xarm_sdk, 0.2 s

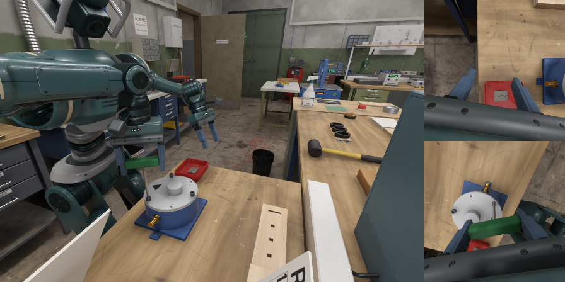R 312 -236 187, 0 -1 -100, -93 -37 0, 79. L 429 65 133, 37 -17 -91, -41 -91 0, 66. Base. Camera 545 -623 443, -15 90 -40, 99 16 0
right.set_servo_cartesian([311.6, -236.2, 186.5, 179.9, -0.4, -68.4])
right.set_gripper_position(614)
left.set_servo_cartesian([429.0, 64.6, 132.7, 179.7, -24.0, -23.8])
left.set_gripper_position(511)
base.move(0.0, 0.0, 0.0)

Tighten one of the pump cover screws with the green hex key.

right.set_servo_cartesian([311.9, -235.3, 185.5, 179.9, -0.4, -84.4])
right.set_gripper_position(538)
left.set_servo_cartesian([429.4, 64.6, 132.3, 179.7, -24.0, -23.8])
base.move(0.0, 0.1, 0.0)
